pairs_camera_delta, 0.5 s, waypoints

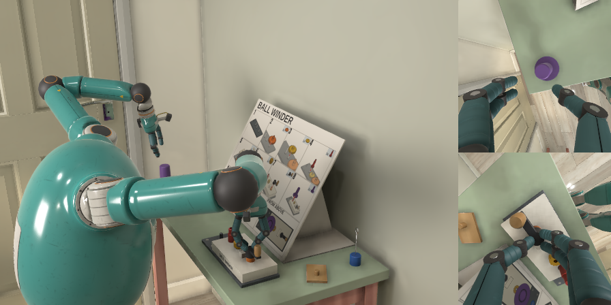R 61 250 1495, 4 95 32, -99 0 12, 8, tips 0 -9 145, 12 16 147, -12 17 147. L -266 -19 2033, 18 80 57, 6 57 -82, 55, tips 0 37 145, 12 -35 147, -12 -36 147. Base. Camera 1722, -3 -94 -33

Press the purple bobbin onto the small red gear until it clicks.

R: position x=+1 y=-10 z=-4 rotation rx=-0.2 ry=-0.1 rz=+0.4 grip=+7 thumb thumb_x=+0 thumb_y=-8 thumb_z=+1 index index_x=+0 index_y=+0 index_z=-1 middle middle_x=+0 middle_y=-1 middle_z=+0 | L: position x=+0 y=+0 z=+0 rotation rx=+0.0 ry=+0.0 rz=+0.1 grip=-1 thumb thumb_x=+0 thumb_y=+0 thumb_z=+0 index index_x=+0 index_y=+0 index_z=+0 middle middle_x=+0 middle_y=+0 middle_z=+0 | base forward=-1 left=+0 turn_left=+0.0
